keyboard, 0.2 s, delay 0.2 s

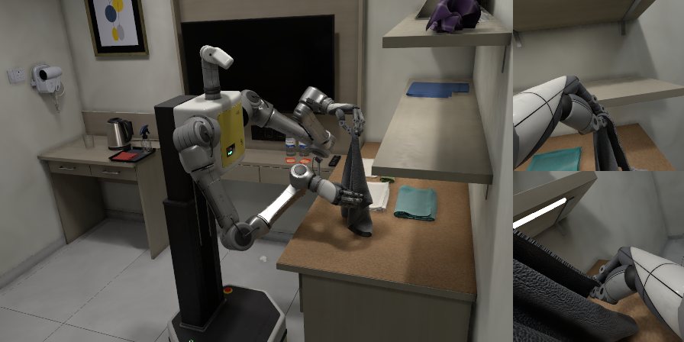R 325 716 1506, 92 38 9, 9 0 -100, 0, tips 17 40 135, 26 53 135, 10 56 138, -11 52 132. L 329 488 1578, 24 75 -61, -89 43 18, 0, tips 17 -39 135, 26 -53 135, 8 -54 137, -11 -51 132. Base. Camera 887, -2 36 93, 100 7 0

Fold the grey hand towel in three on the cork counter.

-
